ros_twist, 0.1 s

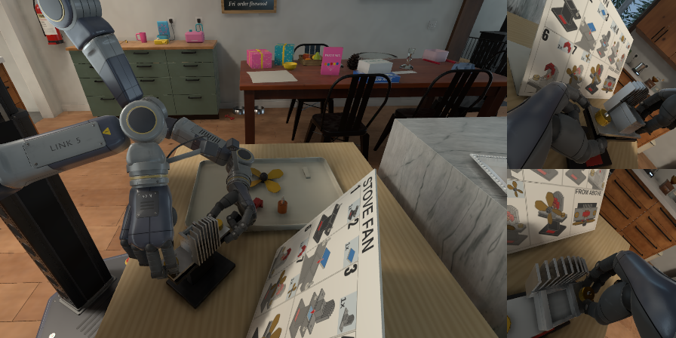R 540 -58 113, 0 1 -100, 57 -82 -1, 14, tips 11 33 124, 24 62 125, 6 62 124, -10 40 63, -21 39 57. L 561 60 83, -19 -97 -17, -98 20 0, 28, tips 17 -19 124, 16 -79 125, 7 -45 63, -10 -43 56, -22 -42 51. Base. Camera 801 -249 497, -37 74 -56, 90 45 -1

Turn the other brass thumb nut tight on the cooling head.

right_twist: {linear: {x: 0.008, y: -0.001, z: -0.001}, angular: {x: 0.02, y: 0.00, z: -2.02}}
right_gripper: {position: 0.000}
right_thumb: {thumb_x: 0.000, thumb_y: 0.000, thumb_z: 0.000}
right_index: {index_x: 0.000, index_y: 0.000, index_z: 0.000}
right_middle: {middle_x: 0.000, middle_y: 0.000, middle_z: 0.000}
right_ring: {ring_x: 0.000, ring_y: -0.004, ring_z: -0.014}
right_little: {little_x: 0.000, little_y: 0.010, little_z: -0.024}
left_twist: {linear: {x: 0.000, y: 0.000, z: 0.000}, angular: {x: 0.00, y: 0.00, z: 0.00}}
left_gripper: {position: 0.013}
left_thumb: {thumb_x: 0.000, thumb_y: 0.000, thumb_z: 0.000}
left_index: {index_x: 0.000, index_y: 0.000, index_z: 0.000}
left_middle: {middle_x: 0.000, middle_y: 0.000, middle_z: 0.000}
left_ring: {ring_x: 0.000, ring_y: 0.000, ring_z: 0.000}
left_little: {little_x: 0.000, little_y: 0.000, little_z: 0.000}
cmd_vel: {linear: {x: 0.000, y: 0.000}, angular: {z: 0.00}}
